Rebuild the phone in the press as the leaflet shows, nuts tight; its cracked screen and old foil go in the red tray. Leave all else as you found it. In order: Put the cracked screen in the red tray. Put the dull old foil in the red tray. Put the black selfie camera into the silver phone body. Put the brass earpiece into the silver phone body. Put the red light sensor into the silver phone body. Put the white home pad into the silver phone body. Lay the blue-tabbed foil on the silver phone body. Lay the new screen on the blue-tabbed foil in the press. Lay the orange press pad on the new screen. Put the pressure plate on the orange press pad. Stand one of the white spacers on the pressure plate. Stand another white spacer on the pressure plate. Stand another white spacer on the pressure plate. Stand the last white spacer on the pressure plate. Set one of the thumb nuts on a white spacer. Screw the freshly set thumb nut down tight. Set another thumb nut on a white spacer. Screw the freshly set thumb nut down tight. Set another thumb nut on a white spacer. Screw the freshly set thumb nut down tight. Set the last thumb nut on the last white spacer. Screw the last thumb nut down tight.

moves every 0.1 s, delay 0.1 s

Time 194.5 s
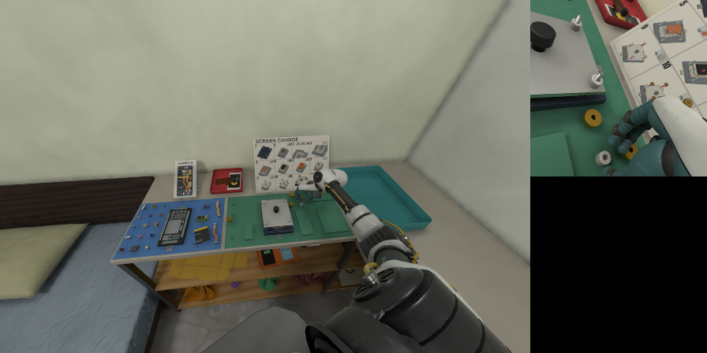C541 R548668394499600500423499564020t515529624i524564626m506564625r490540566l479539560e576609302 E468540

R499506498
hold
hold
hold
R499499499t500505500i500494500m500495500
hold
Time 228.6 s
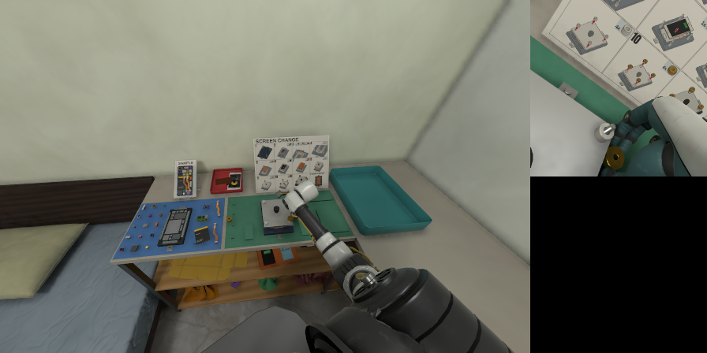C541 R534671392500600500491500600021t515528624i524563626m506564626r490540566l479539560e559626291 E468540

Rt501504499i499499499m500499499
Rt501510498i499498499m500498498r500501498l500500498
Rt502514496i499496498m500497497r500500497l501500497
Rt501512497
Rt501512497i499493498m500493498r500500497l501501497
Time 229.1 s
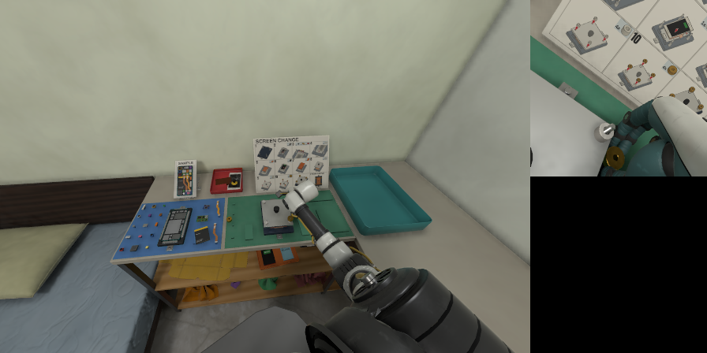C541 R534671392500600500491500600019t515529624i524562625m507563625r490540564l479539557e559626291 E468540

Rt500507499i499495499m500494499r500500497
Rt500507498l501500498
R500497499t501508498m499495498r500500497l500500498
R500493499t501509498l500500498
R500486499
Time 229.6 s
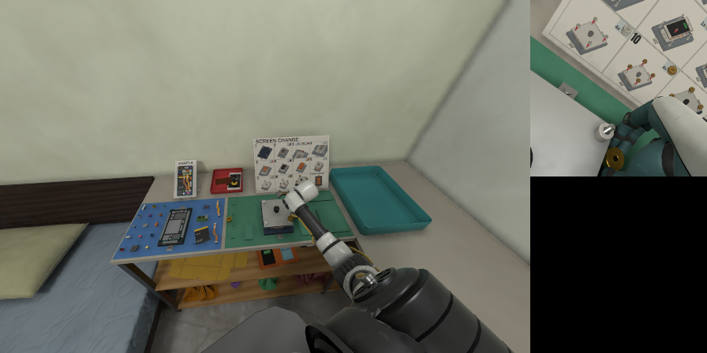C541 R534671392500600500491500600019t515528624i524561626m506562626r490540560l479540554e560626291 E468540

R499472500i500496499r500501498l500501498
R498459499500498500500
R493453498500489500500
R487458496500479500500r499501499l500501499
R483472496500471500500
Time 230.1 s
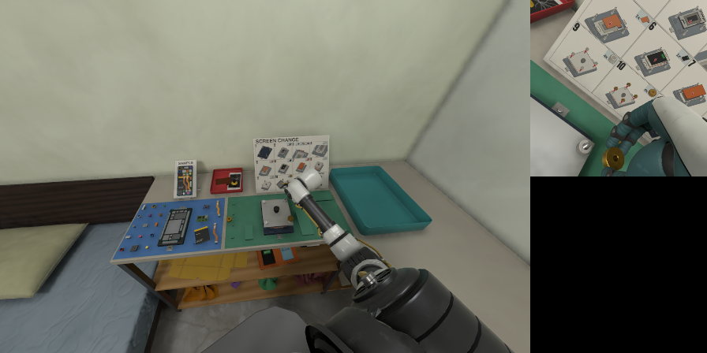C541 R532654392500600501481500598019t515528624i524561626m506562626r490541558l479541552e565622294 E468540

R481488496499469500500t501511497i499495498m500495498
R484496497500475500500t501512497r500501499
R489498498500483500500t501511497
Rt501510497i499496499r500501499
R498498498500497501500t501509498m500496499r500501499
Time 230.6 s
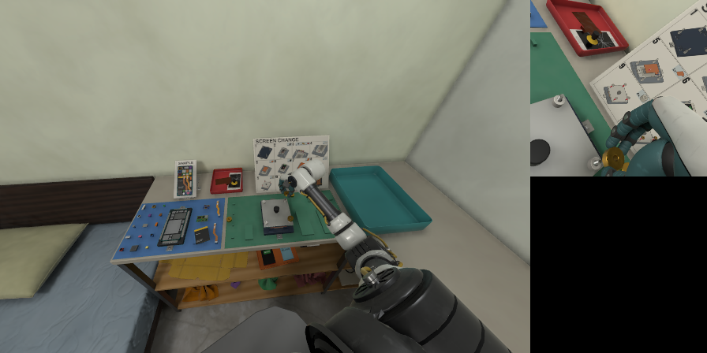C541 R525649391501600500443500582018t515529624i524561625m506562626r490542557l478542551e568617298 E468540

hold
hold
R500499499
hold
R499502499500500499500
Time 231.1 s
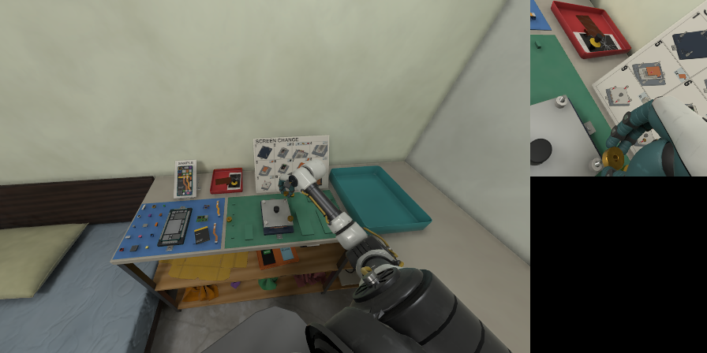C541 R525649391500600500442499582019t515529624i524561625m506563626r490543556l478542551e569617298 E468540

R498508499500500498500
R498512499501500498500
R498512499
R499510499
R500508499
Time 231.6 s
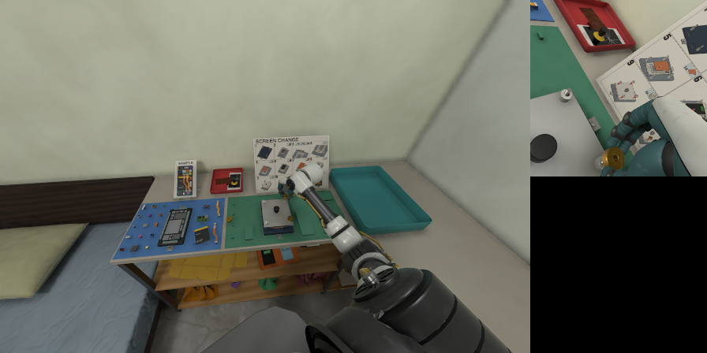C541 R525655391502600501442500582019t515529624i524561625m506563626r490543556l478542551e566619297 E468540

R500506499500500499500
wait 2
Rt500510498m500494498
Rt501511497i499495499m500494497
Rt500506499i500498500m500497499
Rt501500500i500501500m499500500
Rt500498500i500502500m500502500
Rt500496500i500504500m500504500
Rt500495500i500505500m500505500
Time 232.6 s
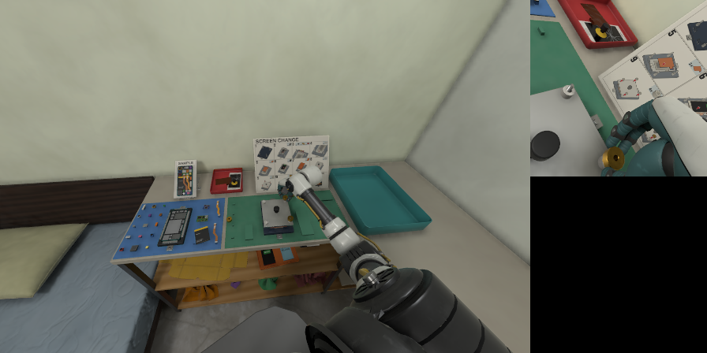C541 R525657391502600501442500582021t515527625i524562626m506564626r490543556l478542551e565620297 E468540

Rt500497500
Rt501500500i500504500m500503500r500498503l500499503
Rt500501500i500502500r500498507
R499498500500500501500r500500505l501498506
R497498503499500502500m500500499r500500503
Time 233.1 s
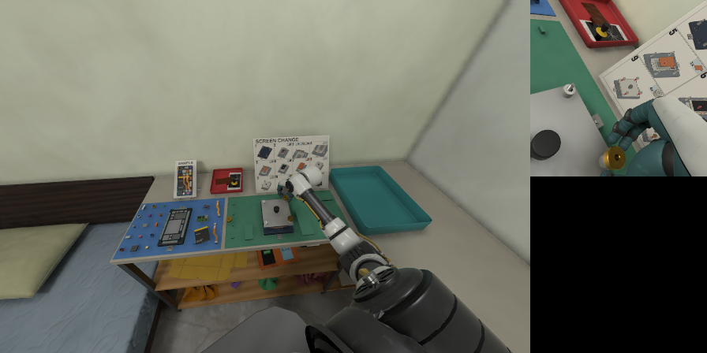C541 R525657391502600501442501582030t515524625i524568626m506569626r490541559l478541553e565620297 E468540

R493498504499499502500r500500502l500500503
R485498502500498501500r500500502l500500502
R481498503500496500500t501503499r500500502l500500502
R481498509500496500500t502506499r500500502
R487498515500496500500t501510499
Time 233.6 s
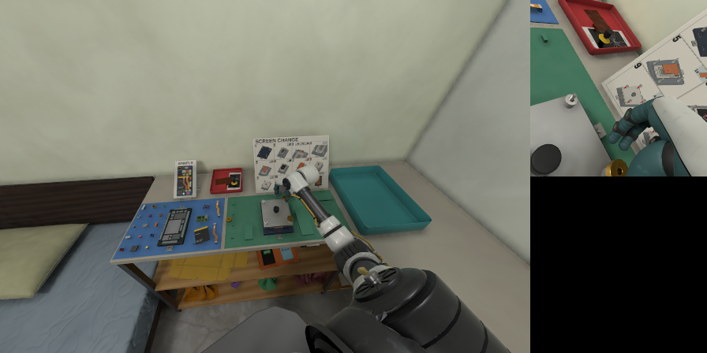C541 R520657392500600500440501580036t514518625i524569626m506569625r490541564l478540558e559621299 E468540

R496499518501495500500t499510499r500499501
R506499516501495500500t497508499r500499501
R515499509500495500500t496504499
R517498499500496500500t498500500
R517498488500496500500
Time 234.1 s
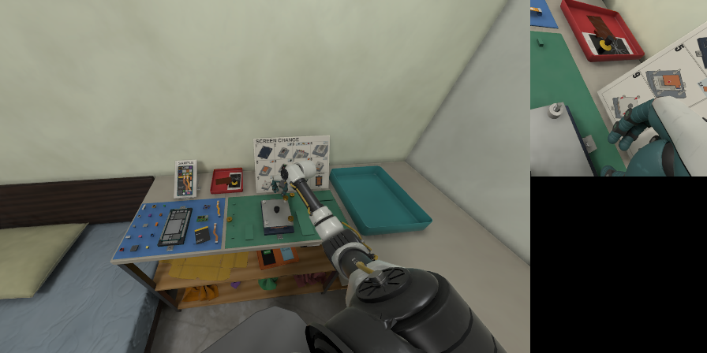C541 R520658399500600500434500575024t516530624i524569626m506569625r490540565l478539559e555617305 E468540

R510498481501495500500t500495501
R503499478500495500500t502491501
R493499480499496500500t504490502
R484498485499496500500t508492502
R478498494500496500500t508497501
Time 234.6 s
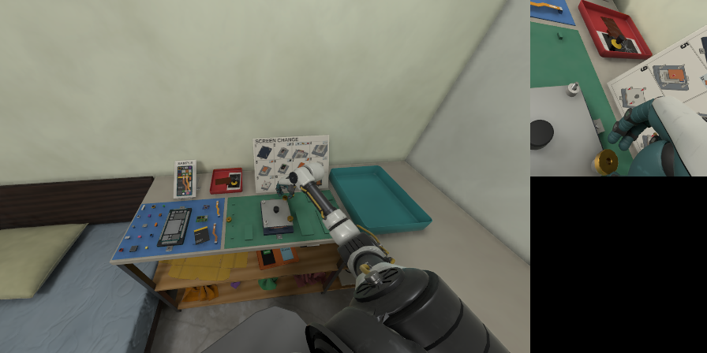C541 R524657393501600500428500569030t510524624i524569626m506569625r490540566l478539559e564617301 E468540

R478499505500495501500t508502500
R483500513500495501500t505505499
R491499517500496500500t502507499
R502498515500496500500t498507499
R512498511500495500500t495505499
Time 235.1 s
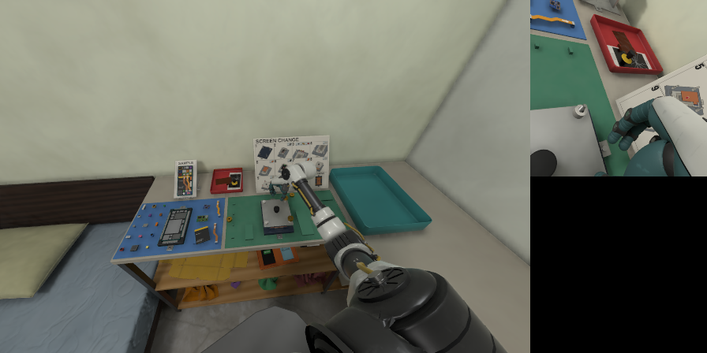C541 R516658396500600500423500563032t522522625i524569626m506569625r490540566l478539559e555618305 E468540

R518498502501495500500t494503500
R520499492501496499500t494499500
R516499484500496499500t495496501
R509500478499495500500t498491502
R498500477499495500500t501488503
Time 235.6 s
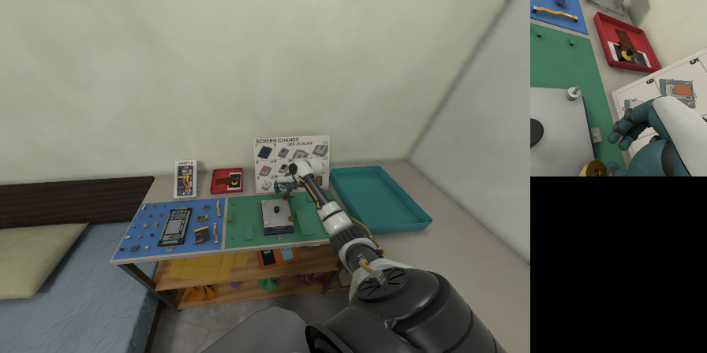C541 R523657396500600501418500557019t512535622i524569626m506569625r490540566l478539559e560614306 E468540

R488500480499496500500t507488503
R480500489500496500500t510494502
R477500500500495501500t510500501
R480499509500495501500t507505500
R488499515500496500500t503509499
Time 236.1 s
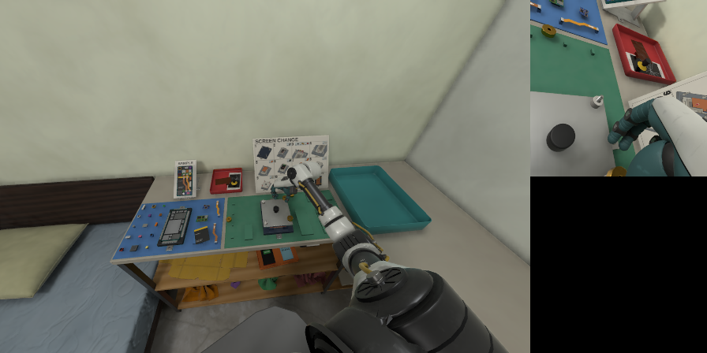C541 R518658391500600500413500550039t516515626i524569626m506569625r490540566l478539559e559617305 E468540

R498499516500496500500t499510499
R509498513500496500500t496507499
R517499505500495500500t494503499
R521499496500495500500t493500499
R519499487500495499500t494495500
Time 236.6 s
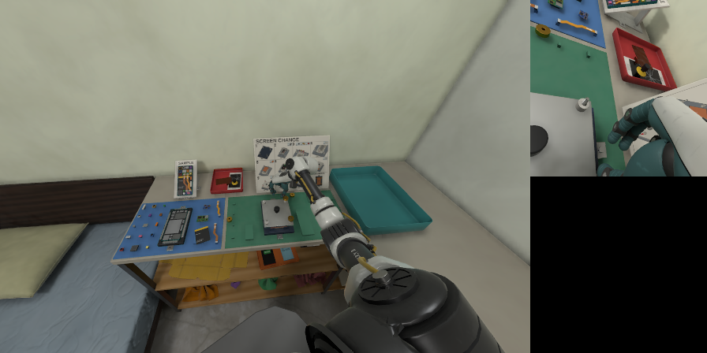C541 R518658397500600500410500543023t519531624i524569626m506569625r490540566l478539559e554613311 E468540

R513500480500496499500t497491502
R502499478500496500500t501488502
R491499478499496500500t507489503
R482499485499495500500t509495501
R476500495499495501500t509501501
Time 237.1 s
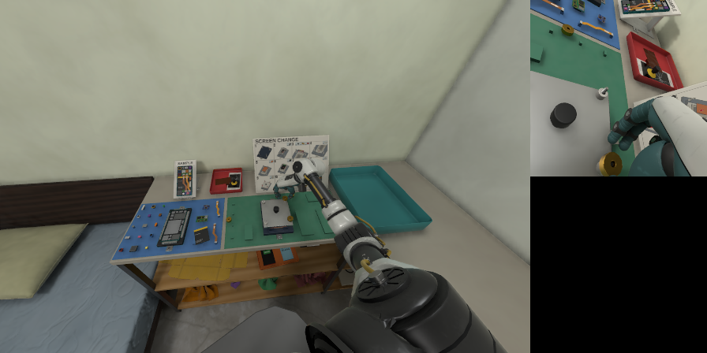C541 R522658390501600500407500536033t508521624i524569626m506569625r490540566l478539559e561613306 E468540

R478499506500496501500t507505500
R485499513500496500500t503508500
R496499515500495500500t499508499
R506499514500495500500t495506499
R515499508500495500500t494503499
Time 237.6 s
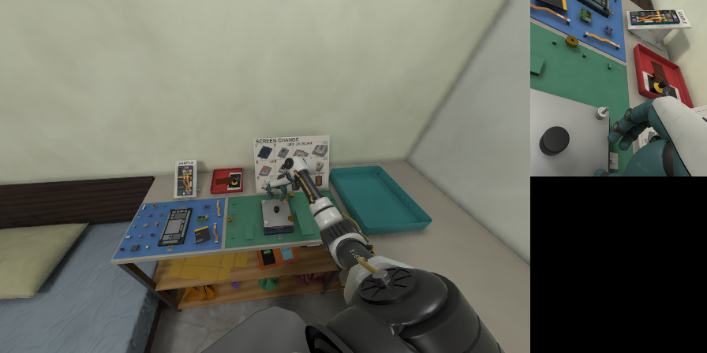C541 R515658394500600500404500528030t522524625i524569626m506569625r490540566l478539559e552613312 E468540

R520499500501496500500t494499500
R520499491501496499500t495496501
R516499482500495499500t498491502
R507499478499495500500t501489502
R496499477499496500500t507489502
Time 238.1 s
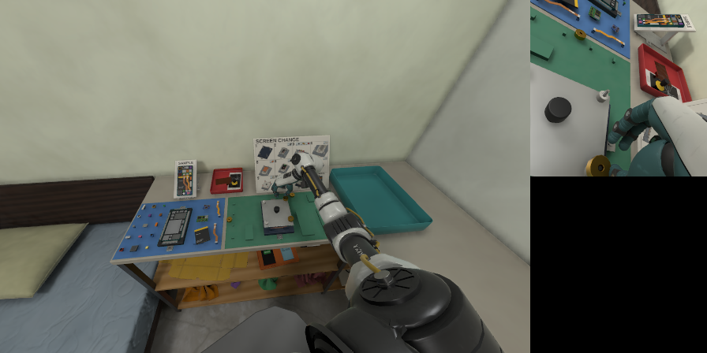C541 R522658394500600501402500520022t507532623i524569626m506569625r490540566l478539559e556610312 E468540

R485499482500496500500t510496501
R477500491500495500500t510501501
R478500502499495500500t507505500
R482499510499496500500t503508499
R492499514500496500500t499508499
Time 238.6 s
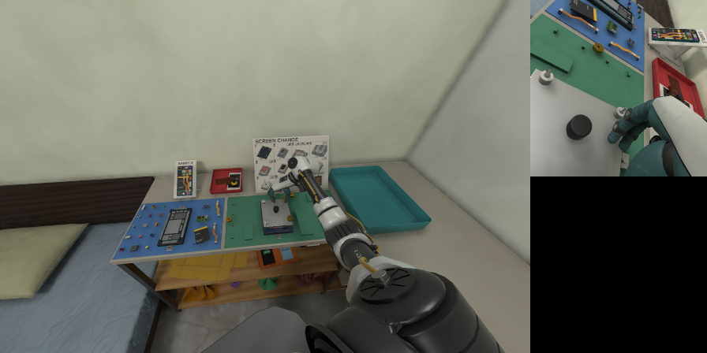C541 R516658389500600500401500512036t519518625i524569626m506569625r490540566l478539559e554613311 E468540

R503499515500495500500t495507499
R513499511500495500500t494504500
R520498504501496500500t492499500
R521499494500496500500t494496501
R519499486500495499500t495490502
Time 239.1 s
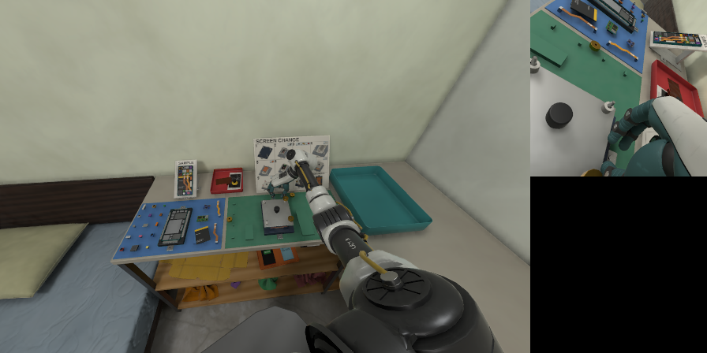C541 R518658395500600500400500505019t517535623i524569626m506569625r490540566l478539559e548606318 E468540

R517500484500496499500t498485503
R516500488t503479505
R515501492t507475506
Rt508471507
Rt511471505
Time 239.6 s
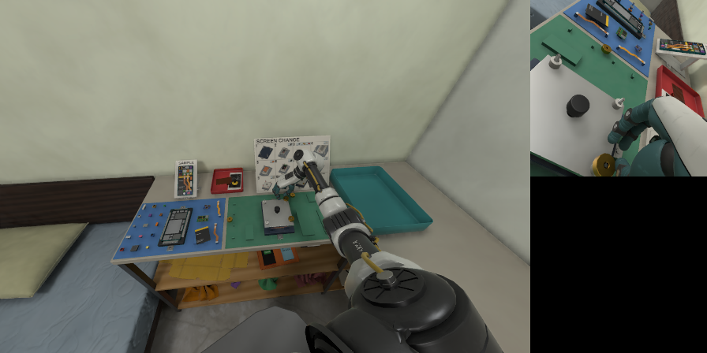C541 R524657392499600502400499499015t505539620i524569626m506569625r490540566l478539559e556607315 E468540

Rt515473504
Rt506498500
Rt500510499
Rt496514499
R498496497
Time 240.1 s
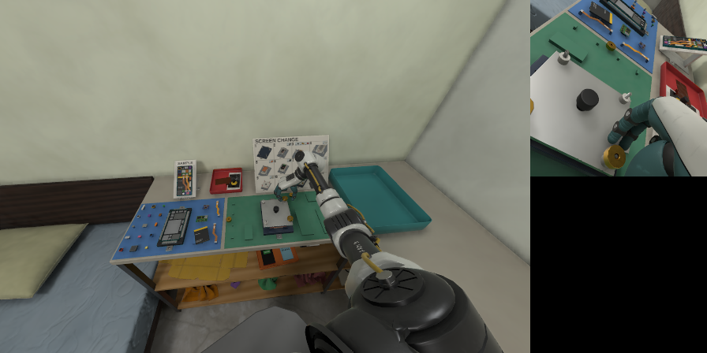C541 R525658391500600500400500500039t518515625i524569626m506569625r490540566l478539559e555607315 E468540

hold
hold
hold
R499498499
R499498499t500503500i500495500m500497501
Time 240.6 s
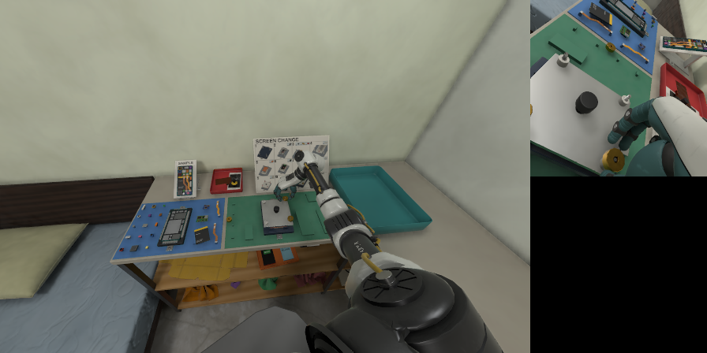C541 R525658390500600500400500500029t515525624i524569626m506569625r490540566l478539559e555608315 E468540

Rt500505500i500494500m500496501
Ri500493500m500495500
Rt500500499i500495500m500494500
Rt500504499i499498499m500498499
Rt501514496i499494497m500495497r500500499l501500499
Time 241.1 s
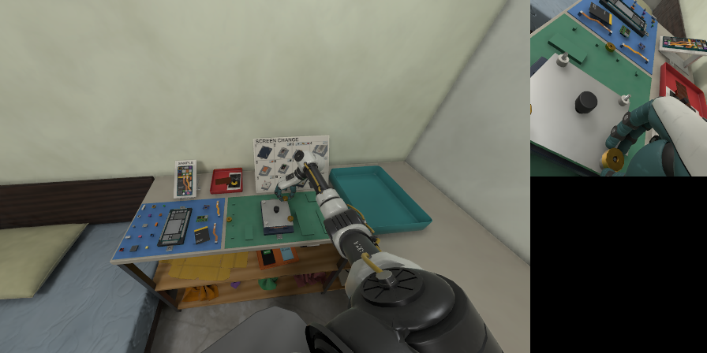C541 R524658391500600500400500500021t515526624i524561626m506563626r490540566l478539559e555608315 E468540

Rt503527491i498489495m499490494r500500497l501500497
Rt504536485i497484494m499485493
R499497498500501500500r500500497
R499497499500508500500m500485493r500500497l500500498
R498497499500517500500i498484494l500500498
R498497499501523500500i498485494r500500497l500500498
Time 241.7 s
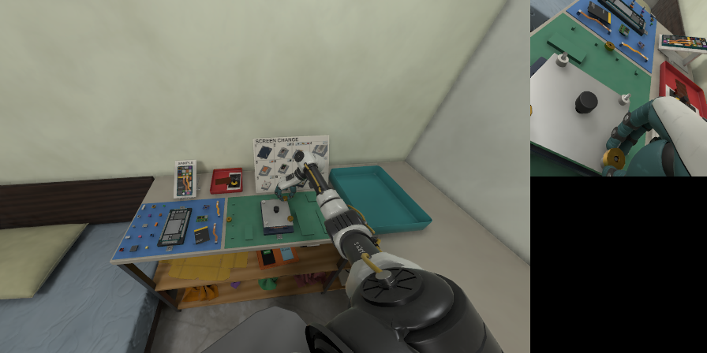C541 R525658390500600499400500504016t514530624i523559625m506562624r490540562l479540556e556608314 E468540

R499498499501525500500t505531487i498487495m499486494r500501497l500501498
R499497499501525501500t507529489i497490496m499487495l500501498
R499497499500525500500t509526490i498491496m499488495r500501498l500501498
R499498500500525500500t510524492i498492497m499488495r500501498l500501498
R499498500500525500500t510522492i498492497m499488495
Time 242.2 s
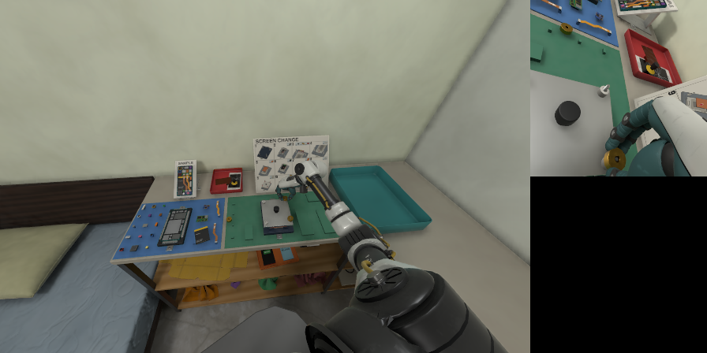C541 R524658390500600500410500544016t510530624i524558625m507563625r490541558l479541553e565614305 E468540

R499497499501524500500t511522493i498493498m499489496r499501499l500501499
R499498499501525500500t511521493r499501499
R499498499500525500500t512521493i498493497
R500498499500525500500t512520494m499489495r500501499
R500498499500520499500t513520494
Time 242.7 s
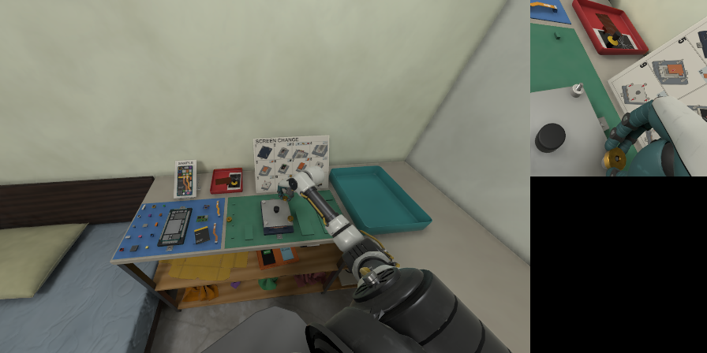C541 R524658390500600500437500578016t510530623i524558625m506564625r490542556l478542551e566619297 E468540

R500498499500514499500
R500498499500510500500t515522493i497492497m499488495
R500497499500509500500t515523492m499487495
R500497499500509500500t516524491i497491496m499487494
R500498499500509500500
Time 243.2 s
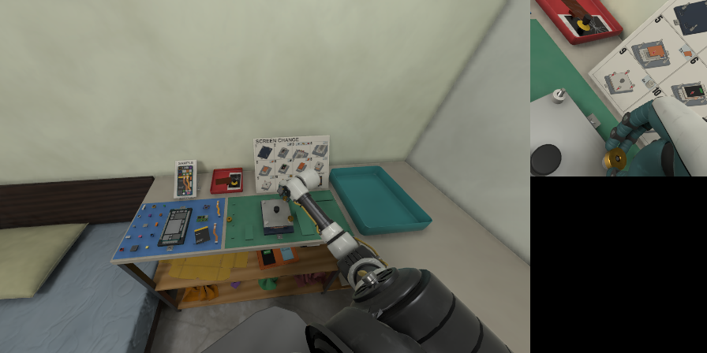C541 R524658390500600500458500591016t509531624i524558625m506564625r490543556l478542551e563622294 E468540

R500498499500498500500t517524491
hold
hold
hold
hold
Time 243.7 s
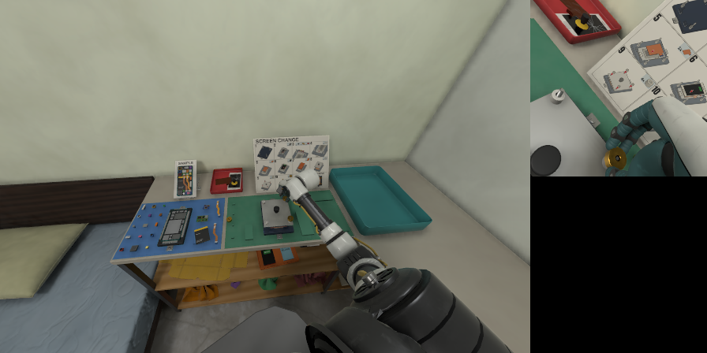C541 R524658391500600500458500591016t511531624i524559624m505564625r490543556l478542551e563622295 E468540

Rt512517495i498493498m500491497
Rt504505499i499498499m500497499
Rt500499500i500501500m500501500
Rt500497500i500503500m500503500
Rt502494500i500507500m500505500r500500501
R500498499t504493501i500510501m500506500r500497503l500500503
Rt504495501i500511501m500504500r500498506l501498505
